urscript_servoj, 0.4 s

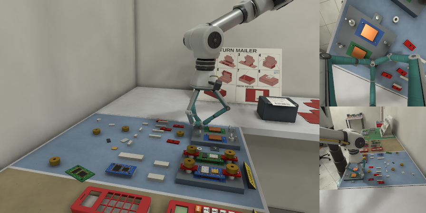R joints 49 82 -81 115 -110 64 -142, 319 -362 9, 0 1 -100, 100 -1 0, 10, tips 0 -12 167, 10 6 167, -10 5 167. Torso joints 492. Base. Camera 308 315 298, 21 -93 -30, -97 -22 2
servoj([0.8531, 1.4253, -1.4131, 2.0056, -1.9197, 1.1181, -2.4816])
rq_move(240)
set_thumb([0.000, -0.012, 0.167])
set_index([0.010, 0.006, 0.167])
set_middle([-0.010, 0.005, 0.167])
set_torso([0.492])
set_base([0.000, 0.000, 0.0000])

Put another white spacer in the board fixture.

servoj([0.8319, 1.4044, -1.4241, 1.9779, -1.9399, 1.0907, -2.4786])
rq_move(255)
set_thumb([0.000, -0.011, 0.166])
set_index([0.008, 0.004, 0.166])
set_middle([-0.007, 0.005, 0.166])
